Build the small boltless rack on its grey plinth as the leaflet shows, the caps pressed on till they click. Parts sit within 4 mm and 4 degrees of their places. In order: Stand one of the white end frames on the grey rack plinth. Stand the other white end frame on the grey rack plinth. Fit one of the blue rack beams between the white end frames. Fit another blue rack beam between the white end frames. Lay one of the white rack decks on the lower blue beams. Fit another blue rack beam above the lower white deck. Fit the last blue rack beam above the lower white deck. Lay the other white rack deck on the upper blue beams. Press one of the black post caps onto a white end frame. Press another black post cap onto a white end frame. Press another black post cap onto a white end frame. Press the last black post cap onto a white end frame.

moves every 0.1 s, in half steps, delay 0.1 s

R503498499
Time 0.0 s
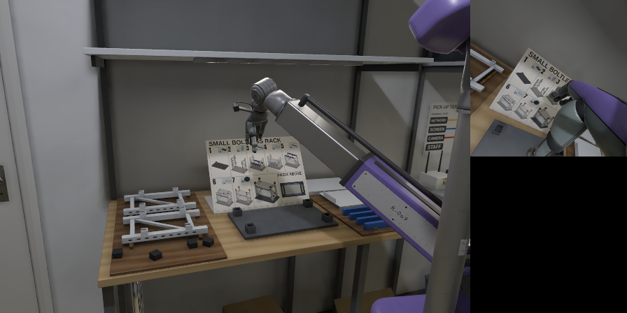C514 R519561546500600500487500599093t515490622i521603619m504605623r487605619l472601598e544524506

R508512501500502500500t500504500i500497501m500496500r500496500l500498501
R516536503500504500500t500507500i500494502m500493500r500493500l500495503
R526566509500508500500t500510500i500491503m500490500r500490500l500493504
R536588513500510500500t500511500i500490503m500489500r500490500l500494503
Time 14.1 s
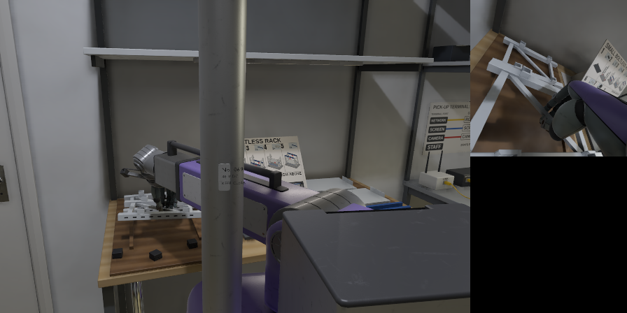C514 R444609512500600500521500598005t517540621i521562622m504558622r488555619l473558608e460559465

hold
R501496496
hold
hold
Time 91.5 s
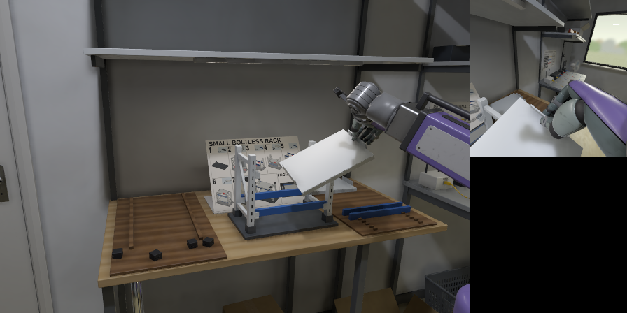C514 R597546508488582557585479548000t515541622i519553620m504553624r488550619l473553607e600521447

R419542459482496473500
R426540487484496478500i501489496r500495498
R446532528
R465522560494498500500i500490496
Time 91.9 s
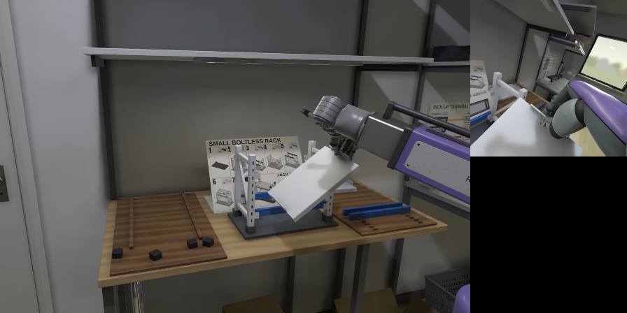C514 R581556503504588547579468553000t515540622i522553621m504553624r487550619l473553607e578529446

R475514578i499493497
R479512580498498506500
R480512578500498506500
R480512578502498507500
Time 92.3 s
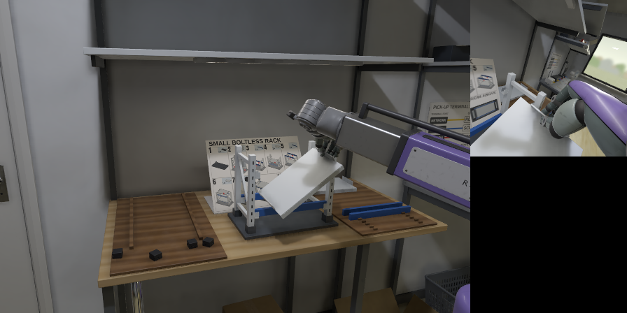C514 R576559517502589546579470554000t515541622i522554621m504553624r487550619l473553607e574530457

R480512578502498507500
R480512578500498506500t503541471i499491497r501496498
R484508566500498506500
R488506549
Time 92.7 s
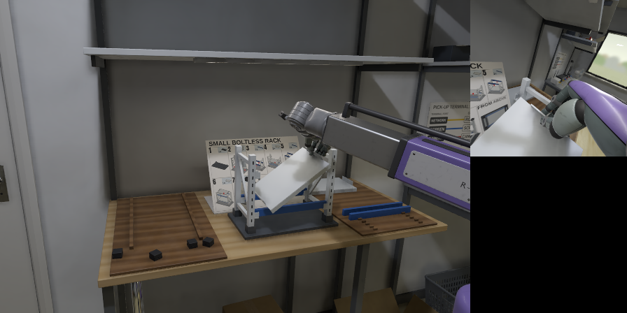C514 R570563535499589546579473554000t515541622i522554621m504553624r487550619l473553607e568532476

R495502526
R499498508r502495498
hold
hold
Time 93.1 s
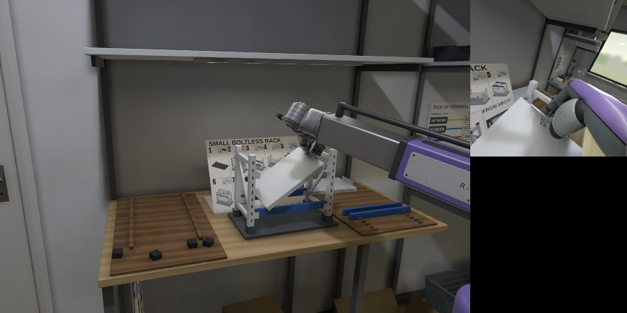C514 R569564539498589546579473555000t515541622i522554621m504553624r488550619l473553607e567533479

hold
hold
R505496498
hold
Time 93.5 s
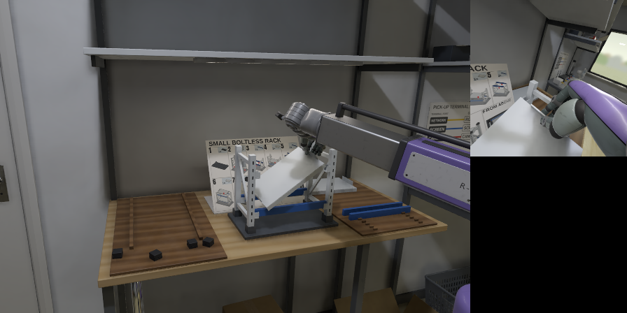C514 R569564539498589547579473555000t515541622i522554621m504553624r488550619l473553607e567533479

hold
Rr500494497
hold
hold
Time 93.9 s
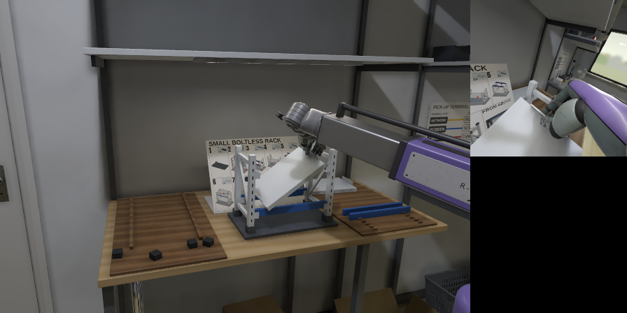C514 R570564539498589547579473555000t515541622i522554621m504553624r488549619l473553607e568533479

R501502509
R497510522501498504500
R496514530500496506500
R496514530
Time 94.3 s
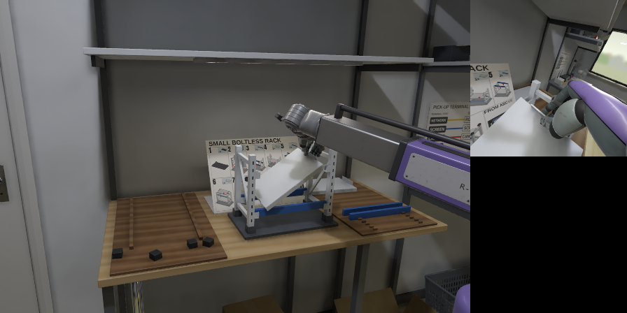C514 R569566543497588547579474556000t515541622i522554621m504553624r487549619l473553607e567535482

R498516525496500505500
R500518519492502504500
R504518512486506504500
R504518506482510502500
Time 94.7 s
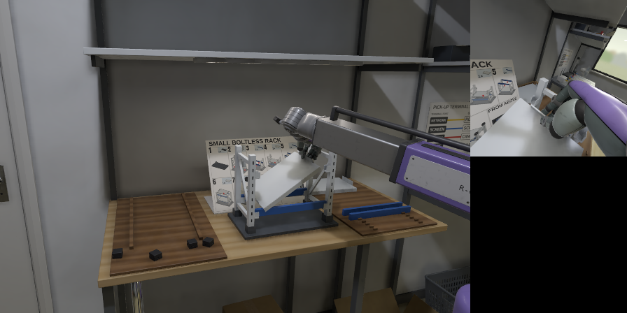C514 R568571547496591542580478556000t515541622i522554621m504553624r487550619l473553607e566536489

R506516502482510502500
R504514499484508503500
R504506499490506503500
hold
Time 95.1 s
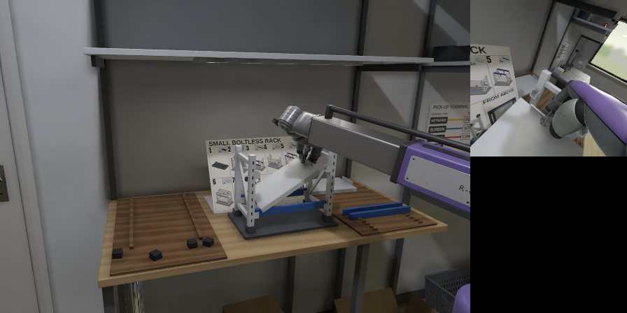C514 R568575547498595532583484553000t515541622i522554621m504553624r487549619l473553607e564536494

hold
hold
R509510499504504495500
R513526498508508490500
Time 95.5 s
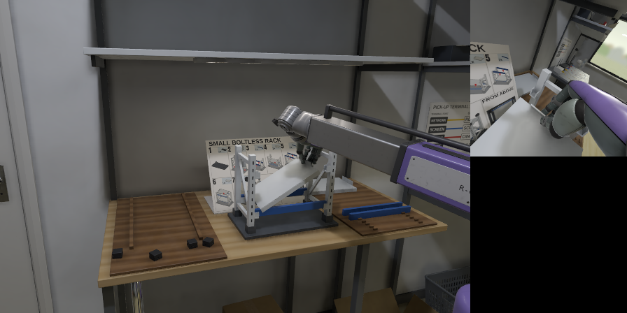C514 R569575548500594533584482552000t515541622i522554621m504553624r487549619l473553607e564537494

R517540500513510487500
R519548500514512484500
R517552500514512484500m502480489r502493497
R515552501512512485500
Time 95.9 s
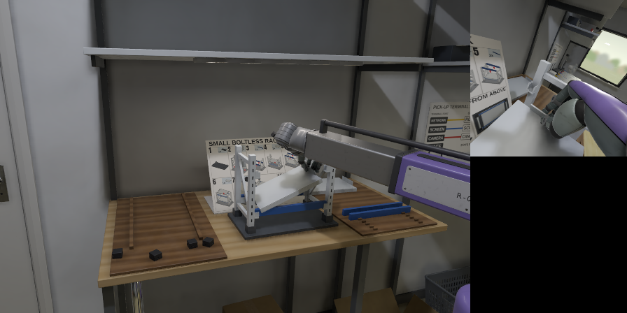C514 R572584548511591540584470544000t515542621i522555621m504552624r487550619l473553607e562547493

R513548500508512488500
R512546502507510492500i498488496m502480488r501491496
R510542501506508496500
R508540501505508498500t502538473
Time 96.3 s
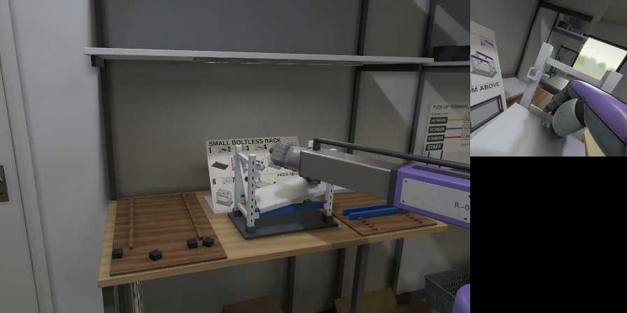C514 R575596549522587545584460536000t515543621i521556621m504553624r486551619l473553607e559563494

R506534500503508499500i499486495r503492496
R504530499m502479487r503492496l500499500
R504524499501504503500
R505520498501504504500t503537474i500484494r502489495l501497499
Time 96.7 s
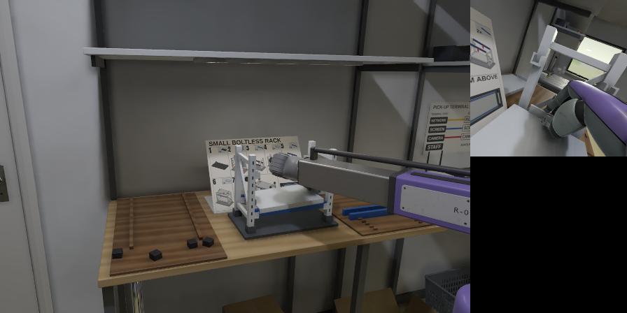C514 R576603549523586545585460533000t515543621i520557622m504553624r488551620l472555607e559570495

R505510498
R503502499
hold
Rt502536475l501502500
hold
R502500501501502498500t500520490i500491497m501489494r500494497l500501500
Rt500499500i500499500m500499500r500499500l499499500
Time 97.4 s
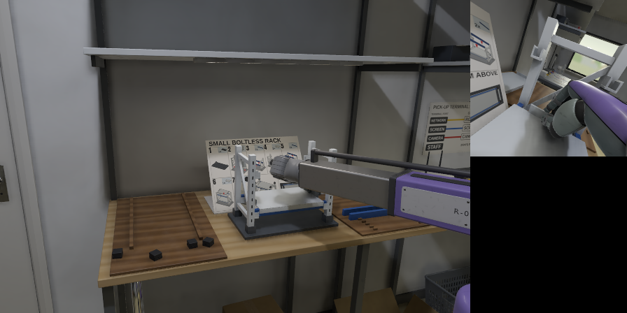C514 R576604549522586545586461532000t515544620i520558622m504553624r489552620l473556607e559571495

Ri500501500m500501500r500501500
Rt500499500l499500500
Rt500499500m500500499r501501499
Rt500499500i500501500m500501499l500502500
Rt500494500i500504500m500505499r501505500l500503500
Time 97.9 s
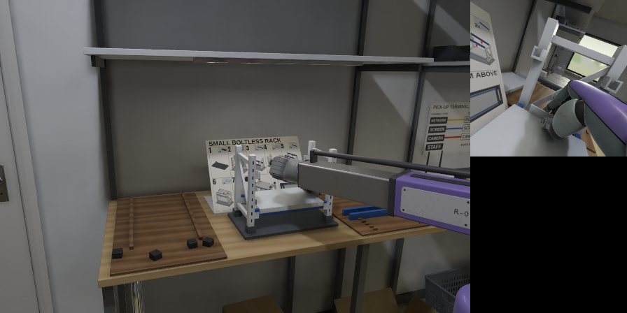C514 R576604549523586545586460532000t515542620i520560622m504555625r489554620l472556607e559571495

Rt500490501i500508500m500511500r500508500l499508501
Rt500488502i501507500m500507499r499508500l500508501
Rt499488503i501503500m500503499r498505500
R499490497t499488504m500498499r498501500l501501500
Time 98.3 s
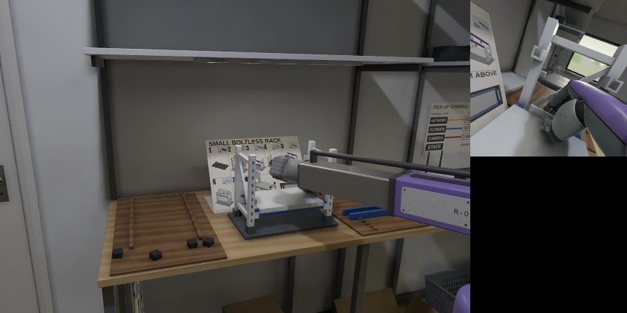C514 R576604549523586545586460532012t516539619i520567622m504564624r489562620l472564608e559571496

R494474498501502498500t499488504i501498501
R487462495499502504500t499489503i500497500
R480458491494500517500t499498501i500497500
R481462470490500528500t500505499i500497500
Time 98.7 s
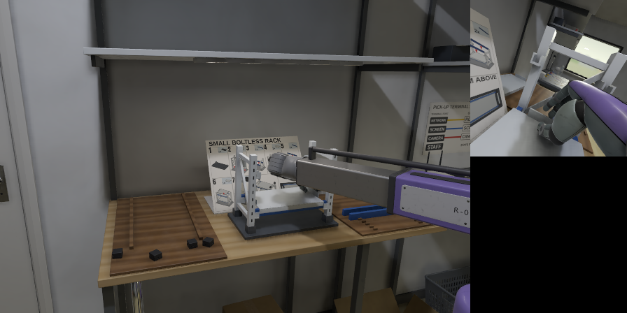C514 R574599549522587544587462531021t515527623i521565623m504561623r487562620l472564608e557564495

R487466440489500532500t500507499i500497500
R499470417491500526500
R515478401494500517500
R521486408
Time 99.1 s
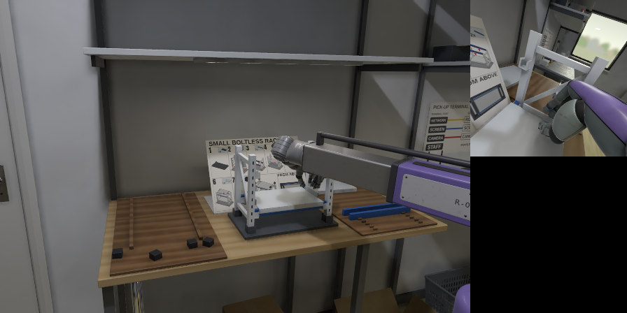C514 R571593536504592538593482533014t515533622i521562623m504561623r487562620l472564608e563553483

R519490426499500504500
R513494456
R507498479497500501500
hold
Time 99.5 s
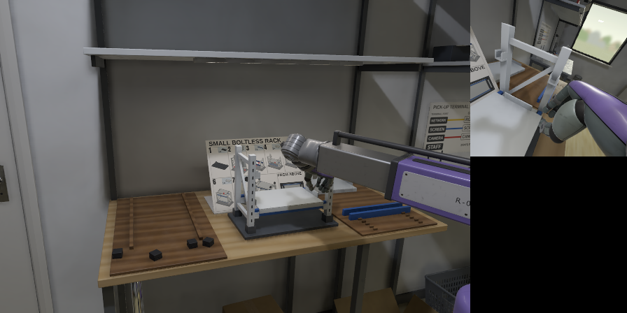C514 R574592523501593538593485533013t515533622i521561623m504561623r487562620l472564608e567552473

hold
hold
hold
R516500495499492497500t500499500i500502500m500502500r500502500l500502500
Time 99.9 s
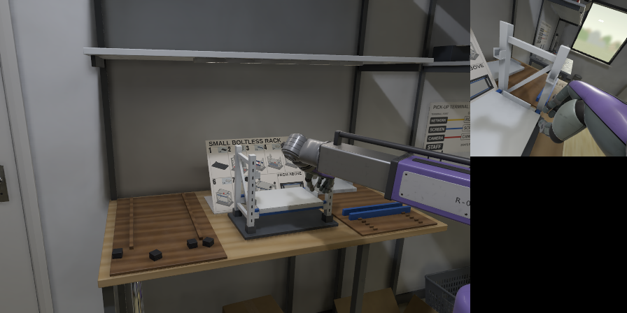C514 R574592523501593537593485533013t515533622i521561623m504561623r487562620l472564608e567552473

R533506490497482497500t500496500i500504501m500504500r500504500l500504500
R549510487495472496500
R558512486494468494500
R563512488494464494500
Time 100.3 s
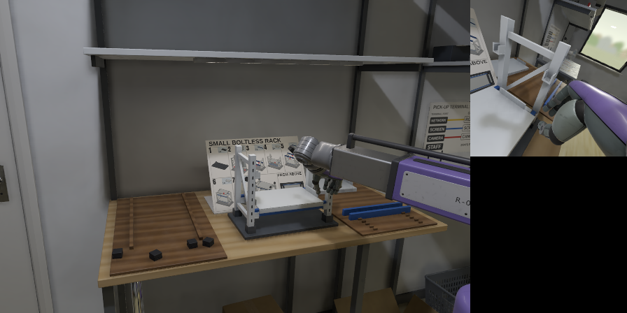C514 R583594521498594534585484550020t515530622i521565623m504565623r487566620l473567608e579553468

R562514492494464494500
R563514496494464494500
R561514500494464494500
R563514502494464494500
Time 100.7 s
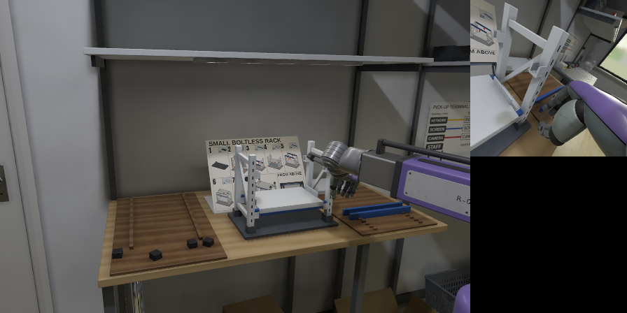C514 R595597520495596528568483571021t515530622i521565623m504565623r487566620l473568608e596556463

R561512506494464494500
R560512510494464494500
R559512514494464494500
R559512518494464494500
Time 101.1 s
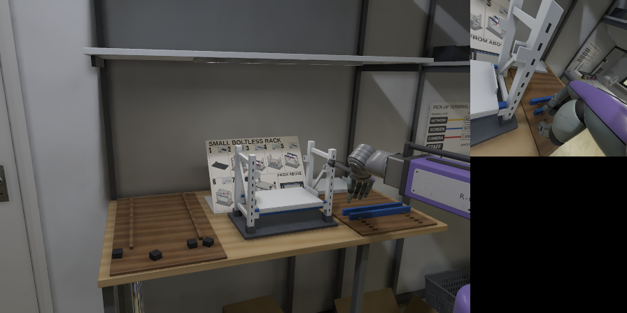C514 R607601522493597521546484587021t515530622i521565623m504565623r487566620l473568608e613557463

R560512523494464494500
R559512526494464494500
R558512528492464493500
R559512533492464493500
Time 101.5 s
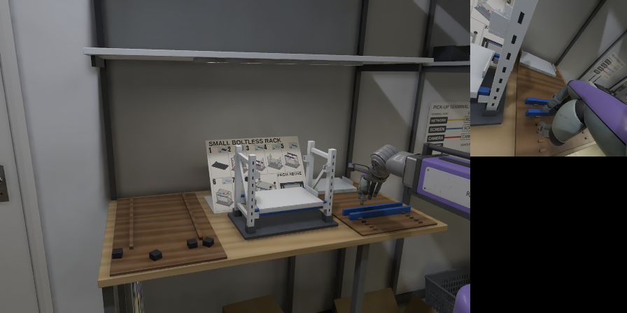C514 R619604527493599514521488597021t515530622i521565623m504565623r487566620l473568608e628558469

R559512537494464494500
R558512541494464494500
R557512545494464494500
R557512549494464494500
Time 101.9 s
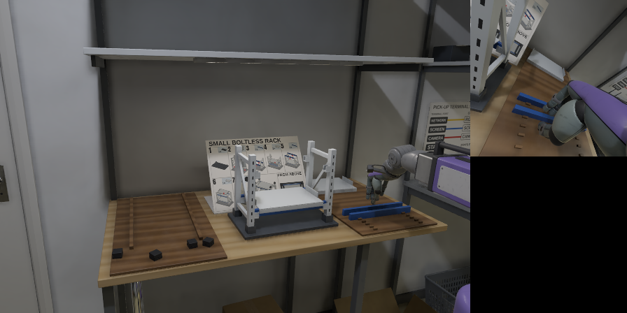C514 R630607536495600507495492600021t515530622i521565623m504565623r487566620l473568608e643559480

R557512551494464494500
R557514551492464493500
R553518550494466494500
R535526533496476494500
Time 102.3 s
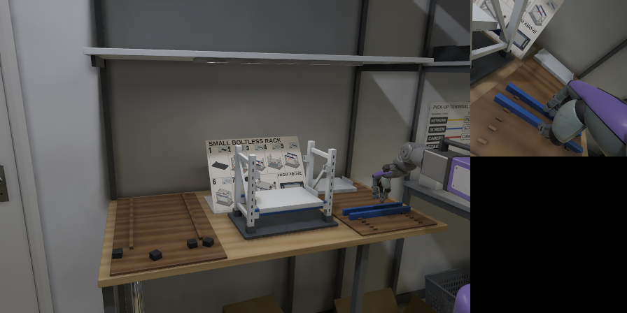C514 R640609545498600502472498596021t515530622i521565623m504565623r487566620l473568608e653559492

R519532517499486497500
R507522504
R503508499
hold
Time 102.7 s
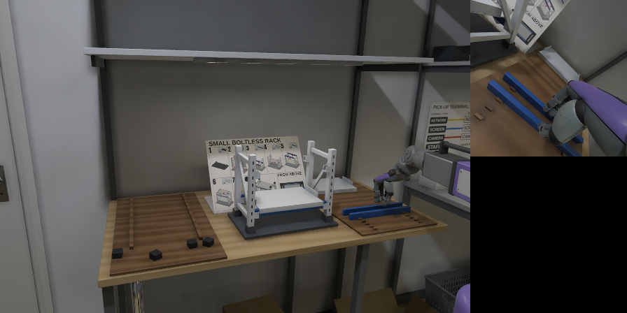C514 R644615549500600500463499593021t515530622i521565623m504565623r487566620l473568608e658564499

hold
hold
R501514498
R501528496498500499500
R501534496
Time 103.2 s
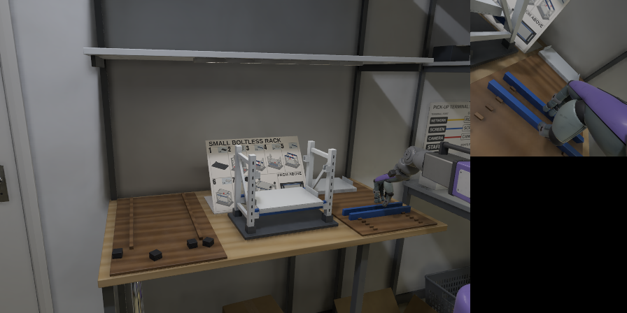C514 R644617549500600500464500593021t515530622i521565623m504565623r487566620l473568608e658566499

R501532498
R501530498
R501524498
R503514499
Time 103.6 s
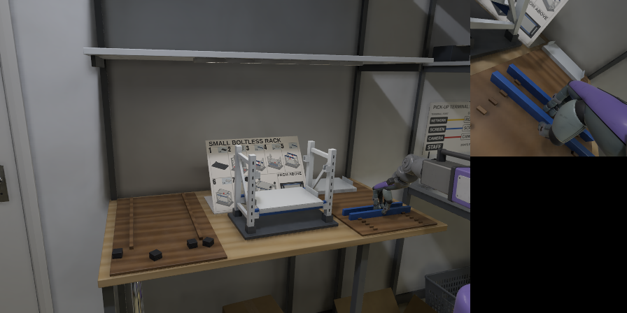C514 R644624549500600500464500593021t515530622i521565623m504565623r487566620l473568608e658572499

hold
R501498498
Rt500503500i500496500m500498500r500497500l500498500
Rt500506500i500493499m500495500r500494500l500495500
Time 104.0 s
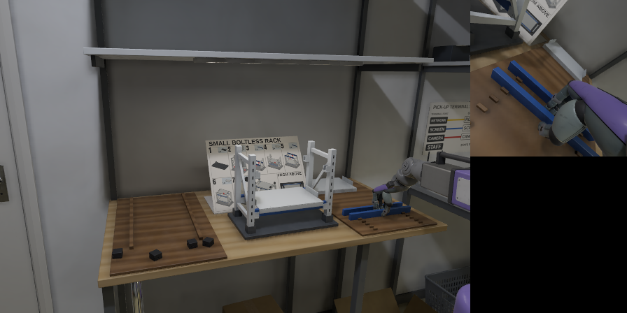C514 R644625549500600500464500593021t515530622i521565623m504565623r487566620l473568608e658572499

Rm500495500l500494500
Rt500505500i500499500m500495500r500494500l500494500
Rt500504500i500501500m500495500r500494500l500494500
Rt500500499m500495500r500494500l500494499
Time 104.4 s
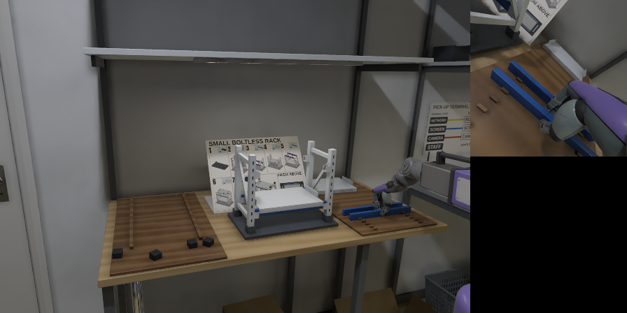C514 R644625549500600500464500593010t515535622i521561622m504560623r487559620l472561608e658572499

Rt501504498i500497499m500498499r500498499
Rt502513494i500492498m500497497r501496498l500498500
Rt503521491i500488497m500495497r501495498
Rt503522491m501494497r501496499
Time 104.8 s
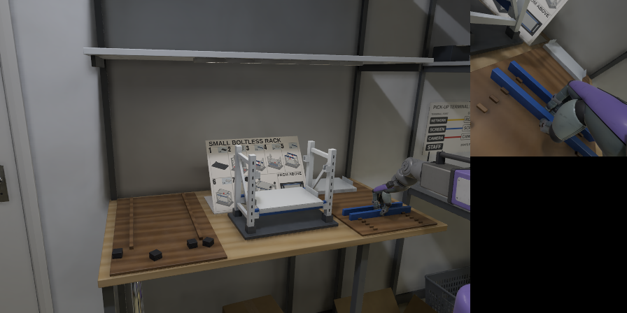C514 R644625549500600500463500593008t515537621i521559622m504559623r487557620l472556607e658572499

Rt502521491
Ri499489496m501493497r500495498
Ri499489497
hold
R501494498
R501474498
